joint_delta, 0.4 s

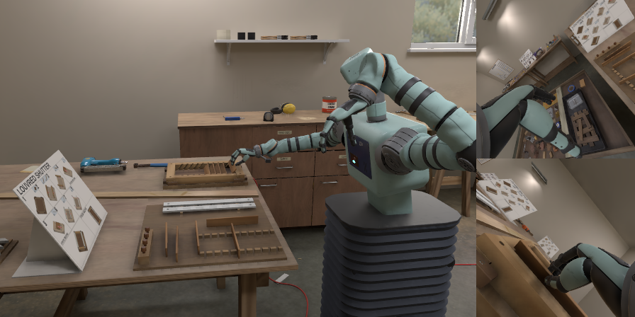R joints -14 67 15 88 -27 17 83, 478 -585 872, 67 0 -74, 74 8 67, 1, tips 13 31 104, 19 45 105, 6 44 105. L joints 150 117 -90 127 146 -131 104, 342 373 1200, 0 0 -100, -94 -34 1, 81, tips 13 10 103, 18 -89 104, 3 -90 105. Torso joints 199. Base. Camera 709 1282 1441, -13 -95 -28, -99 13 0

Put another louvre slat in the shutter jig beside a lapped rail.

R505498495498500498499499t499511497i499495498m499493496 B500500500
